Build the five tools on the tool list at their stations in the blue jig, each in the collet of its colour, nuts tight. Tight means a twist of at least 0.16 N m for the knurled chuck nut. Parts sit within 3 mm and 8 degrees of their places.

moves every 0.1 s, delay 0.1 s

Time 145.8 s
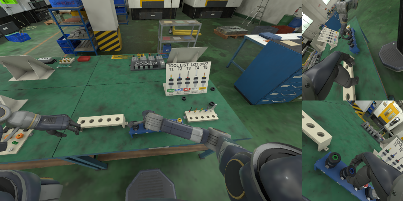C549 R490647330499600499489501599034t515523624i523572625m506571625r489543556l478542551e569615291 L398620301500600500406500467040t515481624i524426625m507426625r490460566l479461560e381595225

R501499498501527499500t502524493i499488497m500489496
R502499498500508499500t502523494m500490497
Rt502521494i498489497e498497505
hold
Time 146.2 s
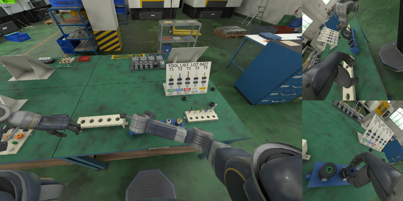C549 R490647330500600500534500594034t515523624i524572625m506571625r490543556l478542551e556618292 L398620301500600500406500467040t515481624i524426625m507426625r490460566l479461560e381595225

hold
Rt501514497i499493499m500494498
R501499499500499500500t500503500i500498500m500498500
R501499499500498500500t500499500i500501500m500501500
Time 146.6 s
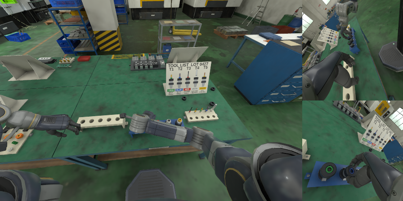C549 R490647330500600500533500594035t516522624i524572625m506571626r490543556l478542551e556617293 L398620300500600500406500467040t515481624i524426625m507426625r490460566l479461560e381595225

R501498499500497500500t500498500i500502500m500502500
R501488499500491500500t500497500i500503500m500503500
R501478499499483501500t500495500i500504500m500505500r500499501l500500501
R501478499499475501500t499496500r500498503l501498503
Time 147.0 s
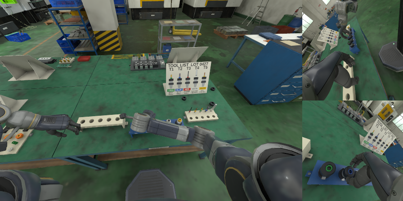C549 R490643330500600500523500597041t516519624i524575625m506574626r490543556l478542551e558616293 L398620301500600500406500467040t515481624i524426625m507426625r490460566l479461560e381595225

R501481499500470500500i500501500m500502500r501497505l500499503e526490504
R502481499500468500500t499500500r500498506l501498505e528487505
R502480499500467500500r500500504l500499503e527487504
R501481499500467500500r500500504l500500502e526487503
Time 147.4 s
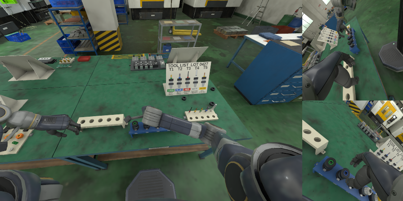C549 R490635330500600499477501597046t515516624i524577625m506577626r490540562l478540556e568612295 L398620301500600500406500467040t515481624i524426625m507426625r490460566l479461560e381595225

R501483499500469501500r500500502l500500502e523486503
R501487499500476501500m501500499r500500502
R501491499500484500500r500500502
Rl501500501
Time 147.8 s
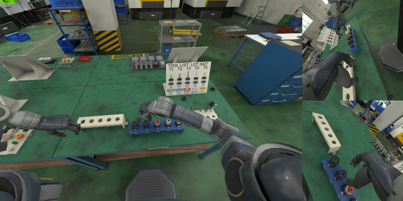C549 R490628330500600500439501579045t515517624i524577625m506577625r490540565l478540558e578607297 L398620301500600500406500467040t515481624i524426625m507426625r490460566l479461560e381595225

R501499500500498501500l501500501
hold
hold
hold
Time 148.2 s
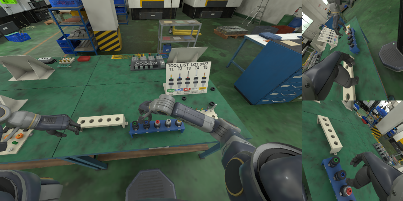C549 R490628330500600500436500577046t515517624i524577625m507577625r490540566l479539559e579606297 L398620301500600500406500467040t515481624i524426625m507426625r490460566l479461560e381595225

B498495506
B496487516
B493478526
B490469536
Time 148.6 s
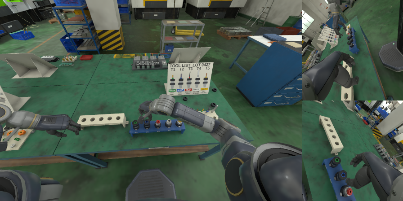C549 R491628330500600499436501577046t515517624i524577625m507577625r490540566l479539559e580606295 L399620300500600500406500467040t515481624i524426625m507426625r490460566l479461560e381595226

B488461546
B487454555
B485448561
B484443567
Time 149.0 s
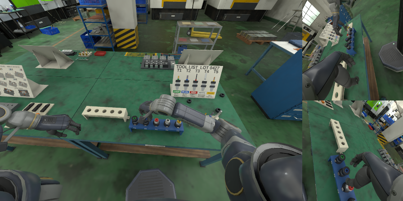C549 R491628330500600500436500577046t515517624i524577625m507577625r490540566l479539559e579606295 L398620301500600500406500467040t515481624i524426625m507426625r490460566l479461560e379595229

B484439572
B483436575
B483436575
B483436575
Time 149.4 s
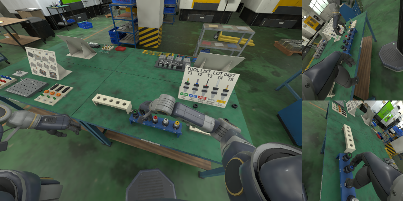C549 R490628330500600500436500577046t515517624i524577625m507577625r490540566l479539559e578606295 L398620301500600500406500467040t515481624i524426625m507426625r490460566l479461560e378595230

B483438573
B484441569
B485446564
B486452558
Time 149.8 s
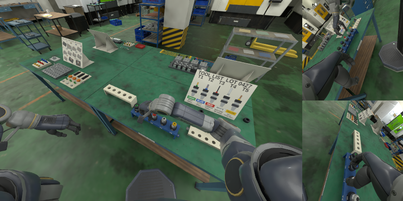C549 R490628330500600500436500577046t515517624i524577625m507577625r490540566l479539559e577606296 L398620301500600500406500467040t515481624i524426625m507426625r490460566l479461560e377595229

B488458550
B490465541
B492474531
B495483520
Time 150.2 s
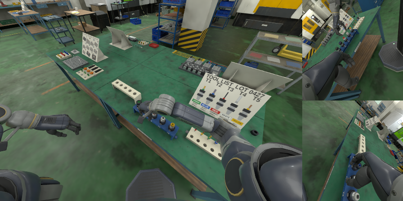C549 R490628330500600500436500577046t515517624i524577625m507577625r490540566l479539559e577606297 L397619301500600500406500467040t515481624i524426625m507426625r490460566l479461560e378595227

B497492509
hold
hold
R499499498
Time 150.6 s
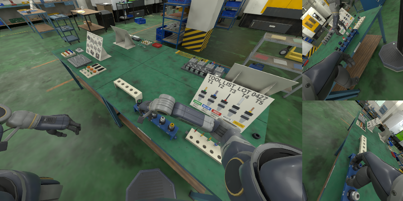C549 R490628330500600500436500577046t515517624i524577625m507577625r490540566l479539559e579606297 L398620301500600500406500467040t515481624i524426625m507426625r490460566l479461560e380595225

hold
hold
hold
hold
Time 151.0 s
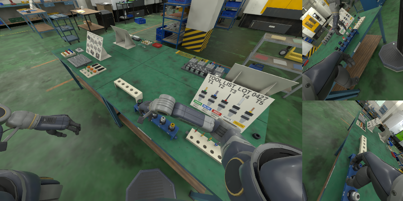C549 R490628330500600500436500577046t515517624i524577625m507577625r490540566l479539559e579606297 L398620301500600500406500467040t515481624i524426625m507426625r490460566l479461560e381595225

hold
hold
R501503499e500503500 L501503499e500503501
R502509499e500510500 L502509499e500510501
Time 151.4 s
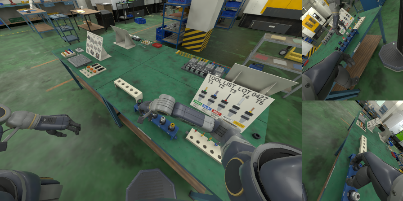C549 R490628330500600500436500577046t515517624i524577625m507577625r490540566l479539559e579606297 L398620301500600500406500467040t515481624i524426625m507426625r490460566l479461560e381595225

R502515499e500516500 L502514499e499516501
R501516499e500517501 L501515499e499516501
R501511499e500511501 L500511499e499511501
hold
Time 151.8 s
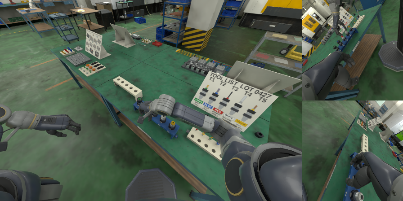C549 R490628330500600499436500577046t515517624i524577625m507577625r490540566l479539559e579605297 L398620301500600500406500467040t515481624i524426625m507426625r490460566l479461560e381594225

hold
hold
hold
L502499499
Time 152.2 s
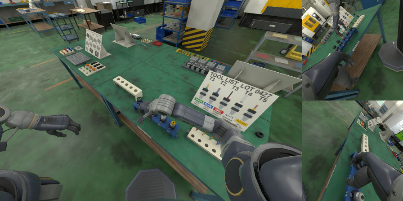C549 R490628330500600500436500577046t515517624i524577625m507577625r490540566l479539559e579606297 L398620301500600500406500467040t515481624i524426625m507426625r490460566l479461560e381595225

R505500500t500495500i500505500m500505500
R517500501
R530501501
R542502502i500502500
R550502503e534501465
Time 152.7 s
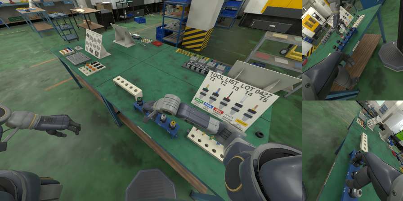C549 R497628330500600500436500577054t515512624i524581625m507582625r490540566l479539559e585607291 L398620300500600500406500467040t515481624i524426625m507426625r490460566l479461560e381595225

R555502502e535498460
R558502502e532497455
R559503503e527495455
R559503502e522494456
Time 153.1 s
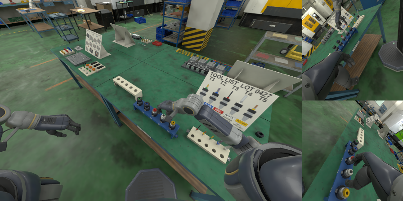C549 R521629332500600500436500577055t515512624i524582626m507582625r490540566l479539559e599607273 L398620300500600500406500467040t515481624i524426625m507426625r490460566l479461560e381595225

R560503501e518493458
R560503501e514492462
R560502500e510492466
R559502500e508492471
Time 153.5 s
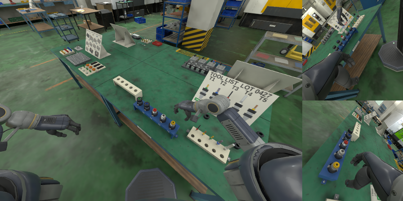C549 R547631333499600500436500577055t515512624i524582626m507582625r490540566l479539559e607604254 L398620301500600500406500467040t515481624i524426625m507426625r490460566l479461560e381595225

R559503499e506492476
R559503498e505492480
R559503498e504492485
R559503497e504492489
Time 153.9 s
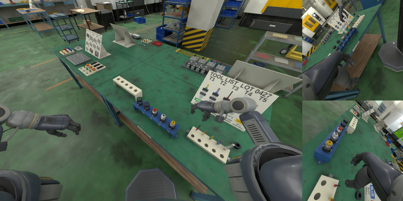C549 R573632333499600500436500577055t515512624i524582626m507582625r490540566l479539559e609601242 L398620301500600500406500467040t515481624i524426625m507426625r490460566l479461560e380595225

R559503496e505492493 L500500499
R559502496e506491497
R559502496e507490501
R558503495e507489504
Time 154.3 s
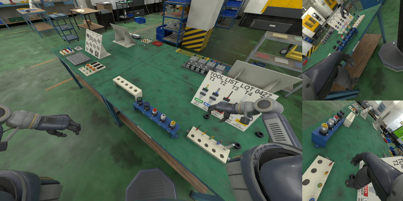C549 R600633331499600500436500577055t515512624i524582626m507582625r490540566l479539559e611597239 L398620301500600500406500467040t515481624i524426625m507426625r490460566l479461560e380595225

R558503494e508487507
R558502493e509486511
R558502493e509485516
R558503493500506499500e508485515
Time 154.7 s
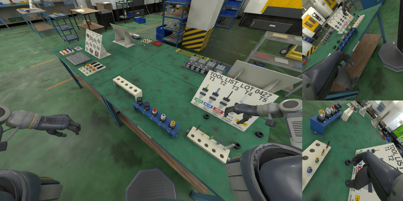C549 R626634329499600500436500577055t515512624i524582626m507582625r490540566l479539559e615591242 L398620301500600500406500467040t515481624i524426625m507426625r490460566l479461560e380595225

R558503492500519499500e504490505
R558503491500532499500e502495496
R558502490500539499500e501497492
R558502489500542499500e500498492
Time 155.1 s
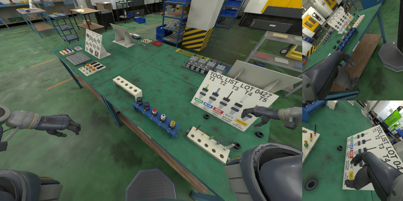C549 R652636326499600500459500591055t515512624i524582626m507582625r490540566l479539559e617587245 L398620301500600500406500467040t515481624i524426625m507426625r490460566l479461560e380595225

R558503489500544499500e501496494
R556507489500544499500
R552518490500543499500
R541530492500543499500
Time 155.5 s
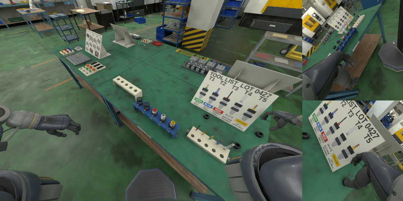C549 R678638322499600500522501597056t515512624i524582626m507582625r490540566l479539559e618585244 L398620301500600500406500467040t515481624i524426625m507426625r490460566l479461560e380595225

R523537495500542499500e493516505
R510536497501539498500e490523505
R502529500501529498500e491519506
R500519500501519498500
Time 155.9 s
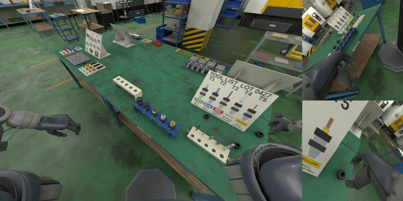C549 R690653319499600500575501566056t515512624i524582626m507582625r490540566l479539559e615591248 L397620301500600500406500467040t515481624i524426625m507426625r490460566l479461560e380595225

R499509500500509499500
hold
hold
hold
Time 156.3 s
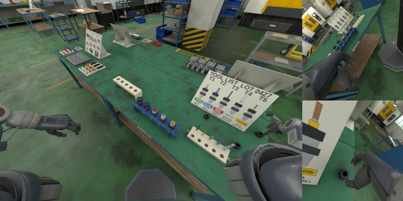C549 R690658319500600500585500552056t515512624i524582626m507582625r490540566l479539559e614593250 L398619301500600500406500467040t515481624i524426625m507426625r490460566l479461560e380595225

hold
hold
R498500499
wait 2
R498503499t500502500i500498500m500499500
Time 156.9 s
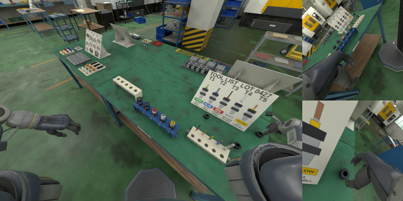C549 R690658319500600500585500552056t515512624i524582626m507582625r490540566l479539559e614593249 L398619301500600500406500467040t515481624i524426625m507426625r490460566l479461560e380595225

R497509499t500504500
R498518498t501512499i499494500m499495500r500500498l500500499
R499524499t500503500i500498500m500499500r500500499l500500501
R499521499t500498500m500499500r500500501
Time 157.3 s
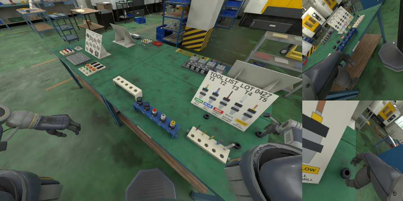C549 R689663319500600500585500552049t515516624i524580626m507580625r490540566l479539559e613595250 L398619301500600500406500467040t515481624i524426625m507426625r490460566l479461560e380595225

R500512499r500500501
R500507499i500501500
R499504499
R499502499
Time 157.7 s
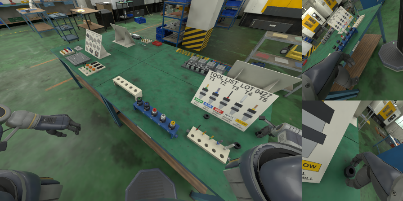C549 R689670319500600500585500552050t515515624i524579626m506579625r490540566l479539560e612597254 L398619301500600500406500467040t515481624i524426625m507426625r490460566l479461560e380595225

hold
R500499499
hold
hold
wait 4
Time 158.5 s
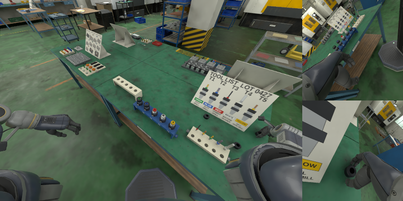C549 R689670319500600500585500552050t515514624i524579626m506579625r490540566l479539560e612597254 L398619301500600500406500467040t515481624i524426625m507426625r490460566l479461560e380595225

Rt500509500i500491500m500492500
R500499499t500505500i500498500m500498500
Rt501520496i499491498m500491498r500500498l500500498
Rt500504500i500494500m500495500r499500500l500499500
Rt500498500i501500500m500499500r500500501
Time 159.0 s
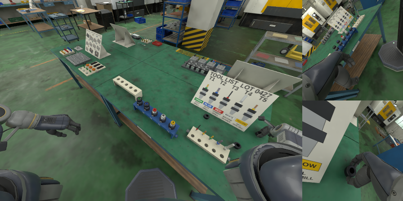C549 R689670319500600500585500552036t515523624i523574625m507574624r490540565l479539559e612597254 L398619301500600500406500467040t515481624i524426625m507426625r490460566l479461560e380595225

Rt501514497i499492499m499493499r500500499l500500499
R499499499t504534488i498485496m499486495r500500497l501500497
Rt505545480i497478493m499480492
R500496499t505542481r500500497l501501497
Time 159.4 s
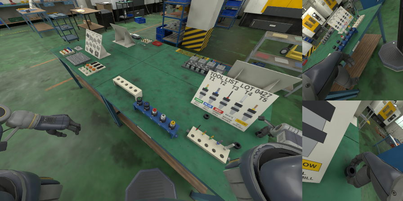C549 R689670319500600500585500552034t515524624i524573625m506573625r490540564l479539558e612597254 L398619301500600500406500467040t515481624i524426625m507426625r490460566l479461560e380595225

R500490499i498476493m500478492r500500497
R500478499500494500500t504539483i498477493m500479492l501501498
R499464499500482500500t504535486i498479494m500481493r500500497l500500498
R493454499500471500500t503531489i497483496m499484495l500500498e507487481
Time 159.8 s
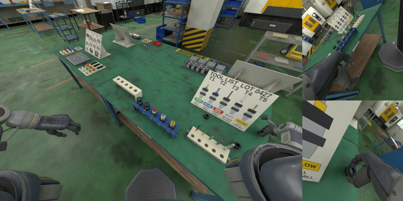C549 R689664319500600500581500559033t515525624i525572625m506573625r490540561l479540555e612596252 L398619301500600500406500467040t515481624i524426625m507426625r490460566l479461560e380595225

R481452500500464500500t503527491i497485496m499486495r500501497l500500498e507487480
R467460500500460500500t502524493i498487497m500487496l500501498e502494481
R454474501501458501500t502522494i498487497m500488496r500501498l500501498e498501484
R446485502501458501500t502521495i499488498m500489497r500501498e496505488
